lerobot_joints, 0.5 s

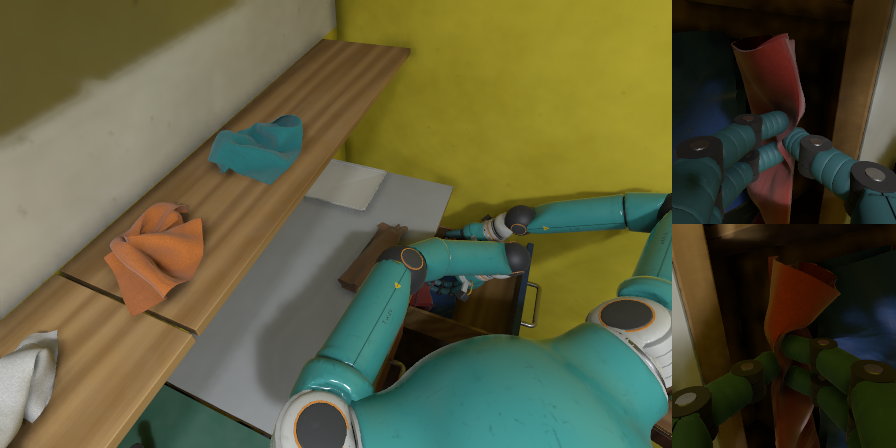R joints 85 83 -85 109 -96 21 -1, 552 -224 784, 44 49 -75, -51 -55 -66, 0, tips 0 -10 146, 12 7 147, -12 7 147. L joints 119 -12 -100 54 -105 98 141, 459 -140 787, 45 49 -75, 50 56 66, 0, tips 0 7 146, 12 -5 148, -12 -6 147. Torso joints 404. Base. Camera -89 211 1659, 69 -14 -71, -27 -96 -7
{"right_j1.pos": 85.2, "right_j2.pos": 83.3, "right_j3.pos": -85.5, "right_j4.pos": 108.8, "right_j5.pos": -95.5, "right_j6.pos": 20.9, "right_j7.pos": -1.0, "right_grip.pos": 0, "right_thumb_x.pos": 0.0, "right_thumb_y.pos": -9.7, "right_thumb_z.pos": 145.6, "right_index_x.pos": 11.5, "right_index_y.pos": 6.5, "right_index_z.pos": 147.0, "right_middle_x.pos": -11.5, "right_middle_y.pos": 7.1, "right_middle_z.pos": 146.7, "left_j1.pos": 119.0, "left_j2.pos": -12.4, "left_j3.pos": -100.4, "left_j4.pos": 54.0, "left_j5.pos": -104.9, "left_j6.pos": 98.3, "left_j7.pos": 141.3, "left_grip.pos": 0, "left_thumb_x.pos": 0.0, "left_thumb_y.pos": 7.4, "left_thumb_z.pos": 146.2, "left_index_x.pos": 11.5, "left_index_y.pos": -5.1, "left_index_z.pos": 147.8, "left_middle_x.pos": -11.5, "left_middle_y.pos": -6.1, "left_middle_z.pos": 146.9, "t1.pos": 404.5, "forward.pos": 0.0, "left.pos": 0.0, "turn_left.pos": 0.0}

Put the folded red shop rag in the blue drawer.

{"right_j1.pos": 84.3, "right_j2.pos": 82.4, "right_j3.pos": -85.6, "right_j4.pos": 107.9, "right_j5.pos": -96.7, "right_j6.pos": 20.1, "right_j7.pos": -0.5, "right_grip.pos": 0, "right_thumb_x.pos": 0.0, "right_thumb_y.pos": 2.2, "right_thumb_z.pos": 139.9, "right_index_x.pos": 11.5, "right_index_y.pos": -3.9, "right_index_z.pos": 142.3, "right_middle_x.pos": -11.5, "right_middle_y.pos": -1.6, "right_middle_z.pos": 143.1, "left_j1.pos": 117.9, "left_j2.pos": -13.0, "left_j3.pos": -101.3, "left_j4.pos": 53.1, "left_j5.pos": -105.6, "left_j6.pos": 97.5, "left_j7.pos": 141.3, "left_grip.pos": 0, "left_thumb_x.pos": 0.0, "left_thumb_y.pos": -5.1, "left_thumb_z.pos": 140.5, "left_index_x.pos": 11.5, "left_index_y.pos": 5.7, "left_index_z.pos": 142.9, "left_middle_x.pos": -11.5, "left_middle_y.pos": 3.5, "left_middle_z.pos": 142.6, "t1.pos": 404.5, "forward.pos": 0.0, "left.pos": 0.0, "turn_left.pos": 0.0}
